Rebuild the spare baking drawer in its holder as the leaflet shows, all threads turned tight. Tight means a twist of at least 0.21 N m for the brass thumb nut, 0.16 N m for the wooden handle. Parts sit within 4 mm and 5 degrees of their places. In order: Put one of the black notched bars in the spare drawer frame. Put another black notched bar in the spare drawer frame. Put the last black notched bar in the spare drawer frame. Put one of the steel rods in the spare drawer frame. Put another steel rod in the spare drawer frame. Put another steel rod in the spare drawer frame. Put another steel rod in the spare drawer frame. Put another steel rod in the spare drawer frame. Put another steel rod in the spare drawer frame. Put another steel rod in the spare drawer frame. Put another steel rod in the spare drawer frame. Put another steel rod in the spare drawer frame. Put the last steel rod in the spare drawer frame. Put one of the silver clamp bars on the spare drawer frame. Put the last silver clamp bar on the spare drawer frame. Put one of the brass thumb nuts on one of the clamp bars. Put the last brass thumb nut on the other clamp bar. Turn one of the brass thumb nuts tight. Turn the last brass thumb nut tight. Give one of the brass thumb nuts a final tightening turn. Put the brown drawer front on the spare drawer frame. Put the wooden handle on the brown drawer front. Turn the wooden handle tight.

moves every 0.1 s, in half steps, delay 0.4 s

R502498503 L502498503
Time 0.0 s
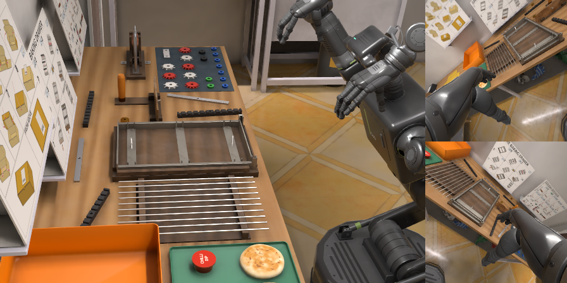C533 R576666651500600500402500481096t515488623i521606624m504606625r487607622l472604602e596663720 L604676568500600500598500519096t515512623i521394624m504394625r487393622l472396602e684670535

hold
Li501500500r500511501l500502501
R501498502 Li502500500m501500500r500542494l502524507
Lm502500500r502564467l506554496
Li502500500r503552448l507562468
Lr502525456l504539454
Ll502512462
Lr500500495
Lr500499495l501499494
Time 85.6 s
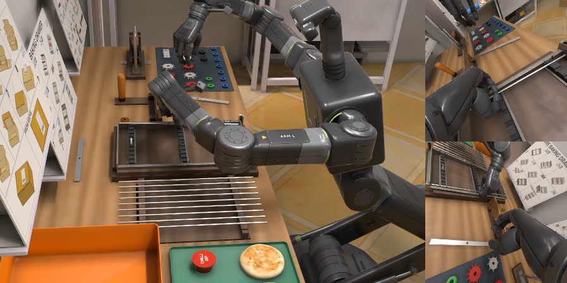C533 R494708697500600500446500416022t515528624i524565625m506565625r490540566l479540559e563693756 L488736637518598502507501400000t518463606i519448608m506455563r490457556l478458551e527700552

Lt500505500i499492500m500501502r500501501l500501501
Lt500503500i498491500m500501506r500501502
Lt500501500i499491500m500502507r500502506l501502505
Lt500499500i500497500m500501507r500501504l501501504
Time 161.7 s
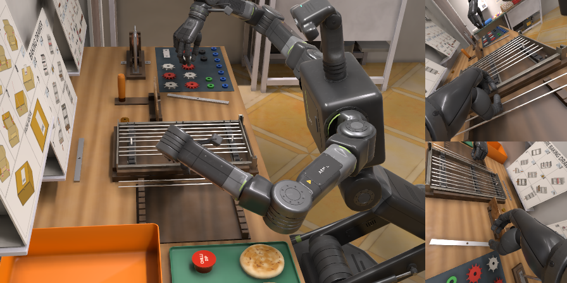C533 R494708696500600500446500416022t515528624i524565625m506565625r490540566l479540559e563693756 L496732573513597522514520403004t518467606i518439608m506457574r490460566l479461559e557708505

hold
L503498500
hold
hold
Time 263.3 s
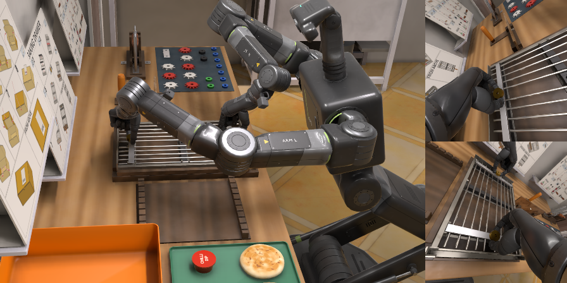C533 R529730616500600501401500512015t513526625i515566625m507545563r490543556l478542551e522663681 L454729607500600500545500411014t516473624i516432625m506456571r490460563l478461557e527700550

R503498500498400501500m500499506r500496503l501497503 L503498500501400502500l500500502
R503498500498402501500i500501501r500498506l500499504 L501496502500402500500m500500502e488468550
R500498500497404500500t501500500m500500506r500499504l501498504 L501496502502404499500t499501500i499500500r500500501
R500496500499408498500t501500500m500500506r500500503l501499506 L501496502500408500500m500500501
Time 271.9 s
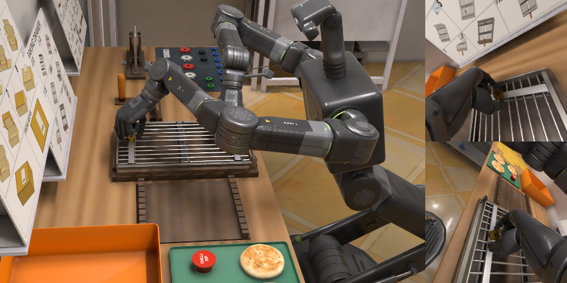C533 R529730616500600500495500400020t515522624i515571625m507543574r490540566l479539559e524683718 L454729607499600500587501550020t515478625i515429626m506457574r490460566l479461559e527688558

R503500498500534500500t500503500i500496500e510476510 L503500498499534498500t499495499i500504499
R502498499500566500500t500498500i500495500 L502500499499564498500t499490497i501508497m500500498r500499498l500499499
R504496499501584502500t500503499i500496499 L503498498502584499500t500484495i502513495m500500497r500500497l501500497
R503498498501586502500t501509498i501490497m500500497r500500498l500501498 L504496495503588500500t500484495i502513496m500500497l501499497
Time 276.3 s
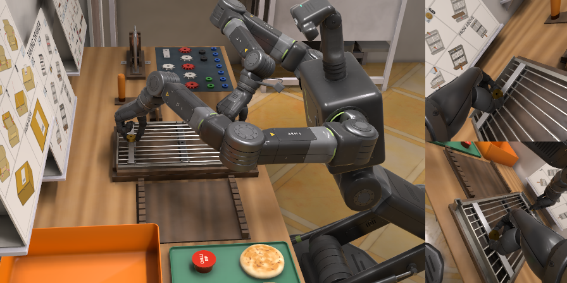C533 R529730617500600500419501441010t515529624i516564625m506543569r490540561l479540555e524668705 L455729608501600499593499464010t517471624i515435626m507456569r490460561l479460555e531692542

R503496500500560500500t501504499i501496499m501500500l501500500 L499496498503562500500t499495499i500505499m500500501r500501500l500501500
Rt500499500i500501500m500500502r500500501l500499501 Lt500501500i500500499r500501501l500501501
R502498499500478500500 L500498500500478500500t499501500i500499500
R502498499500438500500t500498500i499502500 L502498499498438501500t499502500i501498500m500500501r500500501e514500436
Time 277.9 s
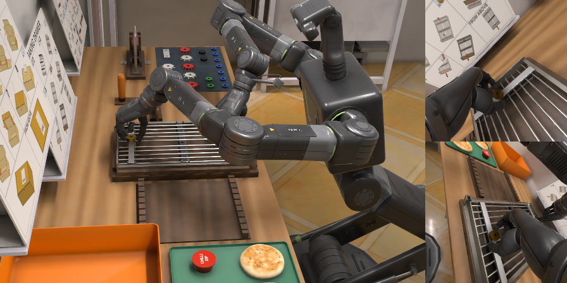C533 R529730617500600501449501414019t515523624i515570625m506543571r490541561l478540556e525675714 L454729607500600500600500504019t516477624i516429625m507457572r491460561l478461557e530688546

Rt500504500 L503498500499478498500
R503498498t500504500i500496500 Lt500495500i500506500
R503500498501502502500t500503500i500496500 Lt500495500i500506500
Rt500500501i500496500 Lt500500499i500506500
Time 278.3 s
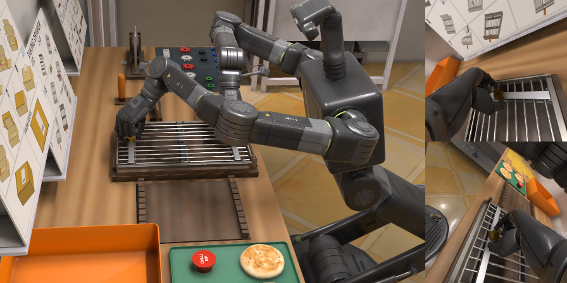C533 R529730617500600500509500400020t515522624i515571625m506543573r490540564l478539558e522688717 L454729607499600500578500562019t515477624i515429626m507457574r491460564l479461559e527686562

Rt500498500i500496500 Lt500496499i501505499r500500499
R502498499t500504499i500496499 Lt501490497i502509497m500500498r500499498l500499498
R502498499500500500500t501510497i501491497m500500497r500500497l500501498 Lt501484496i502513495m500500497r500500497l500500497
Rt501513497i502489497l501500497 Lt501484496m500500497r500500497l501500497
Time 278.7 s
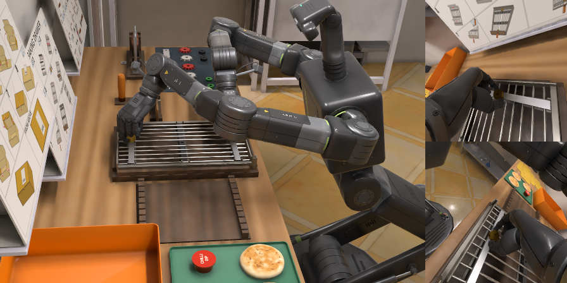C533 R529730617500600500519500402014t515526624i515567625m506544574r490540566l479539559e521690716 L454729607500600500572500569012t515473625i515435626m506457574r490460566l479461559e527685566

Rm500500497r500500497l501500497 L504498502t501484496i502514496m500500497r500500497l501499498
Ri501489497m500500497r500500497l501501497 Lm500500497r500500497l501499498
Ri501488497m500500497r500500497l501500497 Lm500500497r500500497l500500498
Rm500500497r500500497l500500498 Lt501486496i502515495m500500497r500500497l500500498
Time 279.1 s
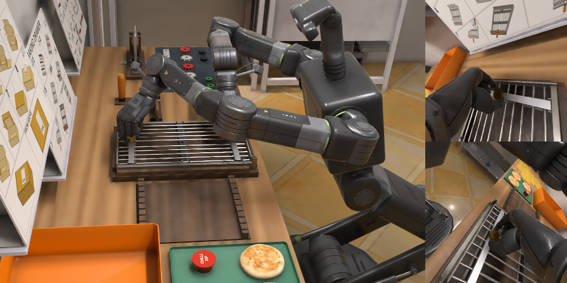C533 R529730616500600500519500402013t515527624i515565625m506544572r490540565l479539558e521690716 L454729607500600500572500569011t515472624i515437625m506457572r490460564l479461557e527686566

Rm500500497r500500497l500500498
R502498499500514500500e505484504 L503498498500514500500m500500497r500499497l500499498
R502498499500546500500i501489497m500500497r500501497l500501498 L503498498500546500500
R502498499501574502500e519444511 L503498498500574500500m500500497l500499498e508502423
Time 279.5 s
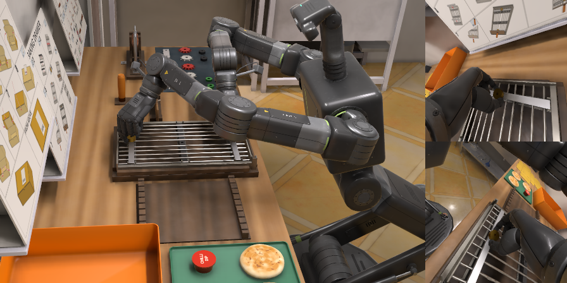C533 R529730617500600500519500402012t515528624i516565625m506544569r490540561l480539555e521690716 L454729607500600500572500569010t515471624i515435626m506456568r490460561l479460555e527686566

R503498500501586502500t501512497i501488496m500500497 L503498498500586500500
R502498499500588500500e511436479 L502498499502588499500m500499498r500499499l500499499
R502498499500592500500m500501498r499501499l500501499 L502498499502592499500
R502498499500594500500t501513497i502487497e498434436 L503498500503594500500e513528442
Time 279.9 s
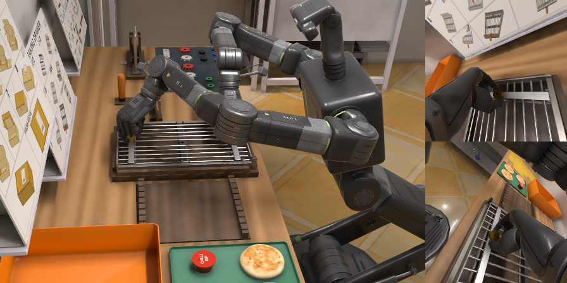C533 R529730617500600500497500400012t515528624i515565625m506544565r490541558l479540553e523687718 L454729607500600499585500552010t515471624i515436625m506456565r490459558l478459552e527686561

R502498499500600500500 L502498499501598502500m500499500r500498499
R503496500500600500500r500502499l500501500 L503498498501598502500
R502498499500596500500e501448393 L502498499502596499500
R502498499501594502500 L502498499502594499500
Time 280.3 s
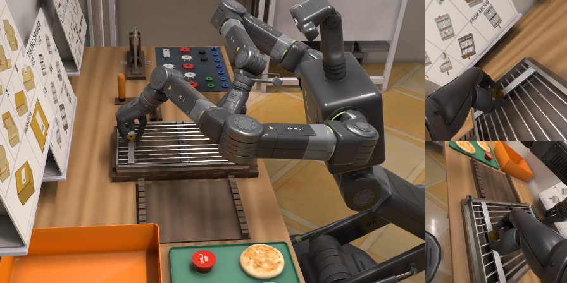C533 R529730617500600501438501421012t515528624i515565625m507545563r490542557l479541551e525674714 L455729607500600499600500491010t516471624i515435625m507456563r490459557l478458551e530688546

R503498500501594502500 L503496500500594500500
R504498499500592500500t502512497i502490497e509478407 L502498499500592500500t500489497i502513496
R503498500500566500500t501505499i501496499 L503498500500566500500t500495499i501506499
R503498500502530499500t500499500i500501500 L503496500501530502500t500501500i500499500
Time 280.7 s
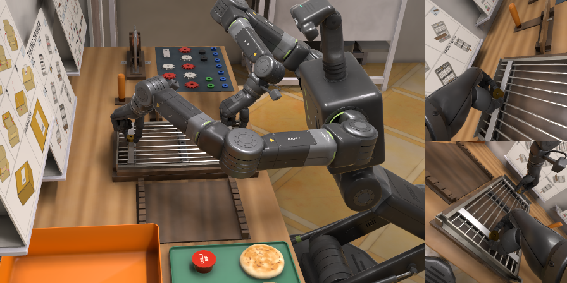C533 R529730617500600500402500479012t514527624i515564625m507545562r490543556l478542551e525662696 L454729607500600499571499429011t516471624i515435625m507455563r490457556l478458551e530695541

R502498499500484497500 L503498500498482501500t500501500
R503498498500442497500t501498500i500501500 L503498500498442501500t500502500i500498500e513500439
R503498500500418500500t501498500i500502500 L503498500498418501500t500502500i500498500
R504498502500410500500t501496500i500505500m500500501e491532593 L503498500501410502500t500504500i500496500
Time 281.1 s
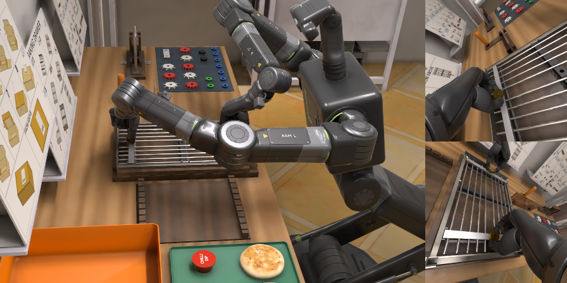C533 R529730617499600500405499532013t514527624i516565625m507545562r490543556l478542551e527656678 L454729607500600500524500403012t516471624i515435626m507455563r490457556l478458551e527698554

R502500503500406500500t500497500m500499505r500499502l500500503 L503498500501406502500t499504500i500496500m500501505r500501502l500500503
R501500502499406498500m500499506r500498506l501498505 L504496502503404500500m500502507r500502506l501502505
R501498502499408498500m500500506r500498504l501497504e503558599 L502498503502406499500i500499500m500502507r500502504l500501503
R503498500499406498500m500500506r500498506l501498504 L501498502500406500500m500500506r500503504l501502505
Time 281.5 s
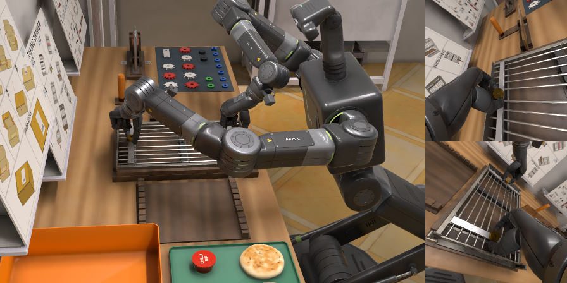C533 R529730616500600500400500491017t515524624i515567625m507545562r490543556l478542551e525658686 L455730607500600499562499421016t516474624i515431626m507455563r490457556l478458551e529697545

R503498500497406500500m500500505r500499505l500500503 L501496502500408500500m500500505r500501505e489466554
R503498500497410500500m500500502r500499505 L501496502500408500500m500500502
R500496500499414498500m500500502r500500502l500500502 L503496500500412500500m500500502l500500502
R500498497499414498500r500500501e485568514 L503498500500414500500r500500502
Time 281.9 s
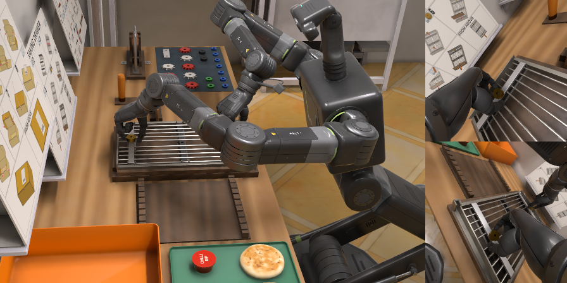C533 R529730616500600501428501431021t515522624i515571625m507544569r490541560l479540556e524668706 L455730607500600500597500478020t515477624i515428626m507457570r490459560l478460555e531690541

R500498497499414498500t500501500m500500502 L502498499500414500500i500502500
R502498499499436498500t500505500i499495500 L503498500499436498500t500495500i500507500
R502498499498472501500 L504498499499472498500
R503498498500498500500t500505500i500495500 L506498498500498500500i500507500
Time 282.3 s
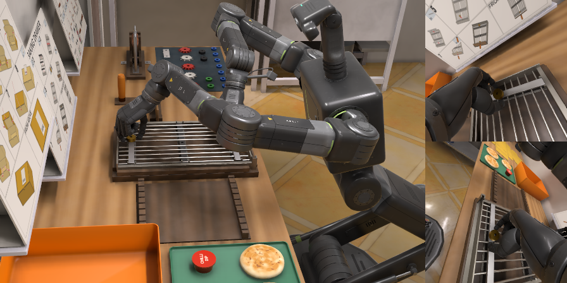C533 R529730617500600501484501401021t515522624i515571625m507544573r490540565l478540559e525679718 L455729607500600500591500541020t515477624i515428626m507457574r490460565l479461559e529685553

R503498498500508500500t500505500i500494500 L505498496500506500500t500496500i500502499
R503498498500528500500t500504500i500499500 L503498498500528500500t500497499i501507498r500500499e502494473
R503498500501558502500t501503499i501496499e517454512 L503498500500560500500t500491498i502511497m500500497r500500498l500500498
R502498499501580502500t501508497i501491497m500500498r500500498l501500499 L503498498500582500500t501486496i503517495r500500497l501500497
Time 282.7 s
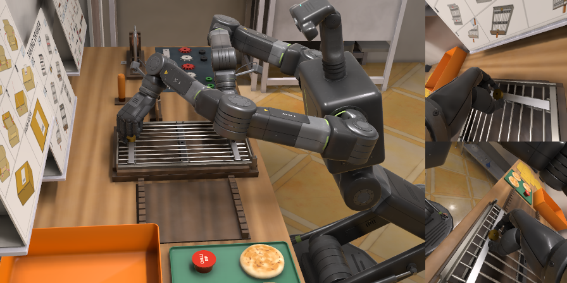C533 R529730617500600500519500402015t515526624i515567626m507544574r490540566l478539559e522689717 L454729607500600500572500570014t515474624i515433626m507457574r491460566l479461559e527685566

R503498498500586500500t501512496i502485495m500500497r500500497l501500497 L503498498502586499500t500486496i502515496m500500497r500500497
R503498498500590500500t502513496i502485495e505440471 L503498500502588499500m500500497r500500497l501499497
R502498499500592500500i502486496m500500497r500500497e502432448 L503498500500592500500i502515496m500500497r500500497
R502496499500594500500m500500497r500500497l500500498 L503498498500596500500m500500497r500500497l500500498
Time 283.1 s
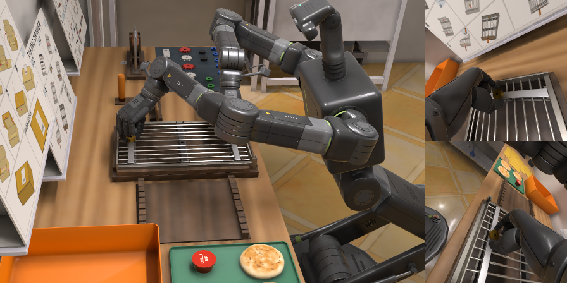C533 R529730617500600500491500400012t515528624i515566626m507544574r490540566l478539559e524684718 L454729607499600499588501547012t516472624i515435625m507457573r491460565l479461558e528684559

R502496499500598500500m500500497l500500498e497436408 L502496499502598499500t499488497m500500497r500500497l500500498
R502498499501596502500t502513497m500500497r500500497l500501498 L502498499503594500500
R503496498501594502500 L502498499503592500500m500500497r499499497l500499498
R503496498500592500500i502488496m500500497r500501497l500501498e506462397 L502498499500592500500
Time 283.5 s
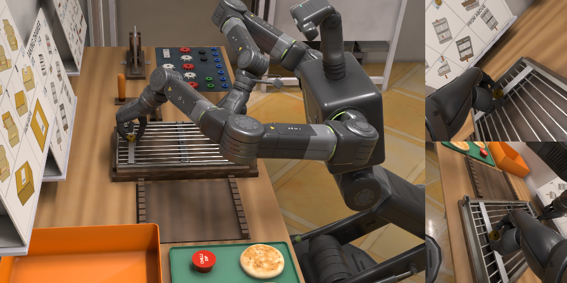C533 R529730617501600500433500426011t514528624i515564625m507544571r490540562l479539556e525671713 L455730607500600499599500484010t517471624i515435626m507456569r491460561l479460555e530688545

R503498500500592500500 L502498499500592500500m500500497l500499498
R503496500502586499500t503510498i502491498 L503496500500584500500t499491498i502511497m500500499l500500499
R503496498502556499500t501503499i500498499m500500501r500499501l500500501 L503498500500556500500t499497499i500503499m500500501r500500501l500500501
R503498498502516499500t500499500i500501500m500500502 L503498500500518500500t500501500i500499500
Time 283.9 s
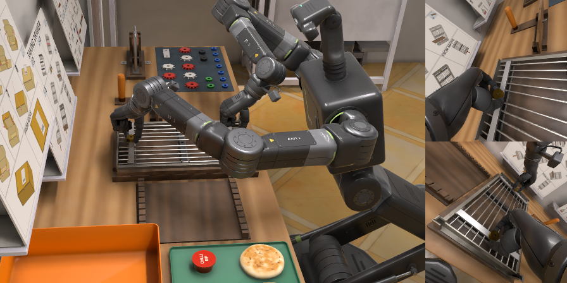C533 R529730616500600500401500484011t514528624i515564625m507544567r490540559l479540554e525659693 L454729607500600500567500426011t516471624i515435626m507456566r490460558l479459553e530695541

R503498500502470499500i499501500e498502524 L504498499498470501500t500501500i500498500e507498464
R503498500502434499500t501498500i500502500 L503498498498432501500t500502500i500498500
R503498500500414500500t501498500i500502500 L504498499500414500500t500502500i500498500
R503498500500410500500t500496500i500504500e489536597 L501498502501408502500t500505500i500496500m500500502r500500501l500501501
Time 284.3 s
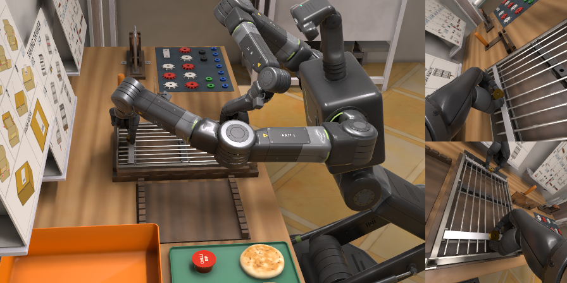C533 R529730616500600500405500532012t513527624i515565625m507544566r491540558l478541553e527655678 L454729607500600500524500403012t516472624i515435626m507456565r490460558l478459552e527697554

R502498503500406500500t500497500 L502498503501406502500t499503500i500496499m500500505r500500502
R504498502499406498500i500502500 L502496503501406502500i500497499m499500506l501502505e504456502
R503498500499406498500t501499500i500501500m500499503r500500503l500500502 L502496503500406500500t499501500i500500499m499500505r500499504
R501498502499406498500i500501500m499499505l500500503e508558588 L502496503500406500500i500501500m500500504r500500504
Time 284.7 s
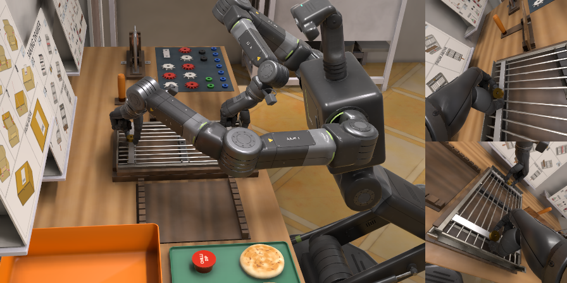C533 R529730616500600500401500486016t514525624i515567625m507544567r491540559l478541554e526657687 L455730607501600499566499425016t516474624i515431626m507456566r490460558l478459553e530696544

R501498502497408500500m499500505r500499503 L503498500500406500500m500500502l500500502
R500498500497412500500i500501500m500500502r500500502 L502498499500410500500m500500502r500500502e487478568
R500498497499414498500m500500502r500500502l500500502e490564526 L500496500500412500500r500500502l500500501
R500498497500412500500m500500502e474596505 L503498500500410500500r500500502
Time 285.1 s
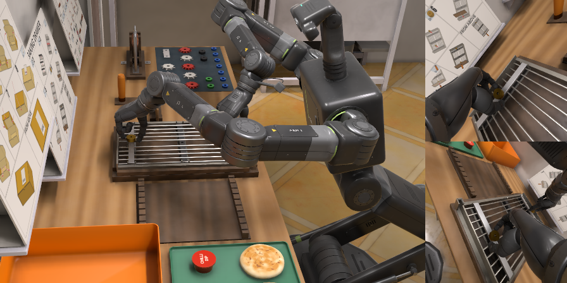C533 R529730616500600501432501427019t514523624i515570625m507544569r491540560l478541555e525668708 L455729607500600500598500482020t515477624i515428625m506457572r490459562l479461557e531688542

R502500499499416498500t501502500i500497500r500501503l501498503e470598488 L503498500500416500500t500498500i500502500
R501500502499448498500t501504500i500495500 L503498500500448500500t500495500i500504500
L504498499500484500500i500504500
R505496496501502502500t500504500i500495500 L506498498499504498500t500496500i500504500
